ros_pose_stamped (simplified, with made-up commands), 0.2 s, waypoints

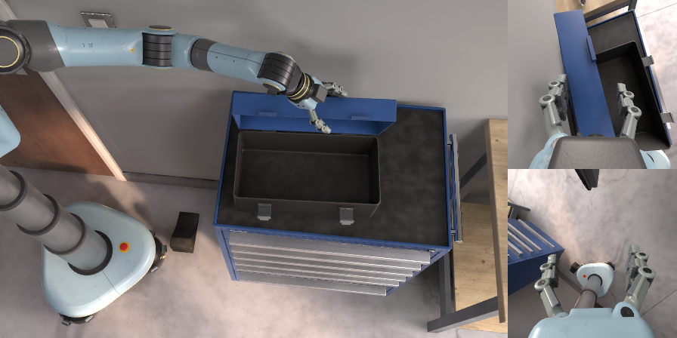R 504 -246 1101, 37 16 -92, -12 -97 -21, 104. L 502 781 1286, 37 48 -80, 50 -82 -26, 79. Camera 875 269 2369, -32 23 -92, 62 78 -2
right_pose: {position: {x: 0.5036, y: -0.2461, z: 1.1011}, orientation: {x: -0.976, y: 0.079, z: -0.180, w: 0.095}}
right_gripper: {position: 0.1040}
left_pose: {position: {x: 0.5024, y: 0.7811, z: 1.2862}, orientation: {x: -0.922, y: -0.218, z: -0.248, w: 0.202}}
left_gripper: {position: 0.0786}

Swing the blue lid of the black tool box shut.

right_pose: {position: {x: 0.5035, y: -0.2458, z: 1.1011}, orientation: {x: -0.976, y: 0.078, z: -0.180, w: 0.096}}
left_pose: {position: {x: 0.5190, y: 0.7597, z: 1.2707}, orientation: {x: -0.930, y: -0.153, z: -0.221, w: 0.252}}
left_gripper: {position: 0.0781}
